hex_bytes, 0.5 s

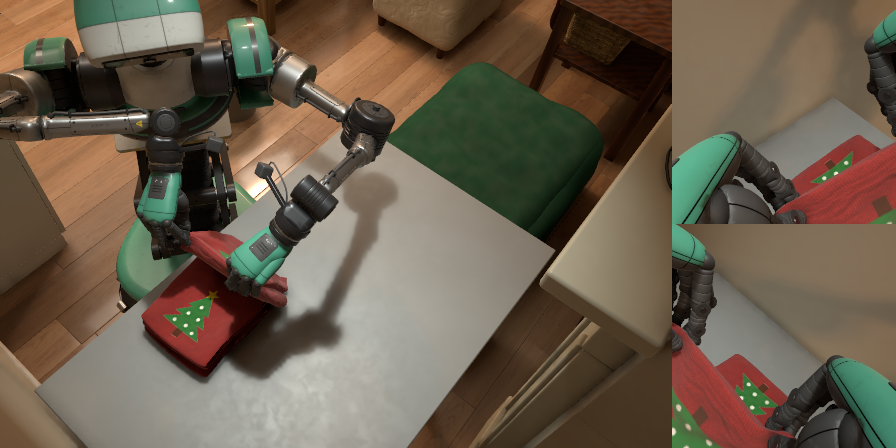R -237 983 623, 21 97 -14, -30 -7 -95, 1, tips 13 38 124, 22 52 126, 3 56 126, -12 44 120, -28 49 110. L -123 979 539, -24 97 2, 70 16 70, 2, tips 19 -36 124, 22 -53 126, 6 -52 126, -12 -48 122, -28 -49 109. Base. Camera 1952, 4 83 56, 100 -5 0

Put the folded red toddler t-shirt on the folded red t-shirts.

72E97192F80A7C28D0FFF80080080080080080080080080080080080080080080078369C9627A18147C7FFF800800800800800800800800800800800800800800800800800800
